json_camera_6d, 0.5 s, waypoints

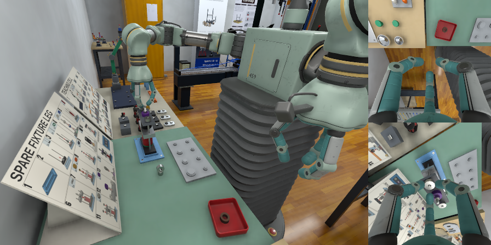R -169 -80 714, -1 90 44, 82 26 -50, 26, tips 0 -20 146, 19 11 147, -18 11 146. L 209 70 317, -3 86 51, -79 -34 51, 29, tips 0 23 146, 20 -11 146, -20 -11 146. Base. Camera 505, 4 -86 -51
{"right": {"position": [-0.169, -0.080, 0.714], "rotation": [0.565, -0.361, 0.742, 0.825, 0.259, -0.502], "gripper": 0.026, "thumb": [0.000, -0.020, 0.146], "index": [0.019, 0.011, 0.147], "middle": [-0.018, 0.011, 0.146]}, "left": {"position": [0.209, 0.070, 0.317], "rotation": [-0.614, 0.388, -0.687, -0.788, -0.340, 0.513], "gripper": 0.029, "thumb": [0.000, 0.023, 0.146], "index": [0.020, -0.011, 0.146], "middle": [-0.020, -0.011, 0.146]}, "base": [0.000, 0.000, 0.000]}

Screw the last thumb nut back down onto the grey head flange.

{"right": {"position": [-0.169, -0.079, 0.715], "rotation": [-0.600, -0.357, 0.716, 0.800, -0.258, 0.542], "gripper": 0.027, "thumb": [0.000, -0.021, 0.146], "index": [0.020, 0.011, 0.147], "middle": [-0.018, 0.011, 0.147]}, "left": {"position": [0.209, 0.070, 0.317], "rotation": [-0.614, 0.388, -0.687, -0.788, -0.340, 0.513], "gripper": 0.029, "thumb": [0.000, 0.022, 0.146], "index": [0.020, -0.012, 0.146], "middle": [-0.020, -0.011, 0.146]}, "base": [0.000, 0.000, 0.000]}
